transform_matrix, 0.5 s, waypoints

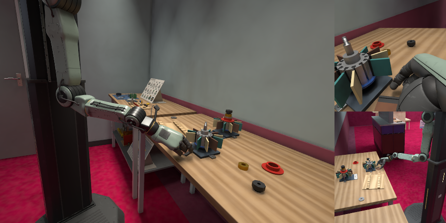R 518 326 32, 0 70 -71, 100 2 2, 47, tips 20 11 149, 19 102 150, 7 52 90, -14 48 80. Base. Camera 923 -235 372, -66 71 -24, 73 69 6
matrix: -0.024 1.000 0.003 0.518 0.712 0.015 0.702 0.326 0.701 0.018 -0.713 0.032; gripper: 0.047; thumb: 0.020 0.011 0.149; index: 0.019 0.102 0.150; middle: 0.007 0.052 0.090; ring: -0.014 0.048 0.080
base: 0.000 0.000 0.000

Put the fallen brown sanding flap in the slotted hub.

matrix: -0.024 1.000 0.002 0.519 0.713 0.015 0.701 0.330 0.701 0.018 -0.713 0.019; gripper: 0.048; thumb: 0.020 0.010 0.149; middle: 0.008 0.052 0.090
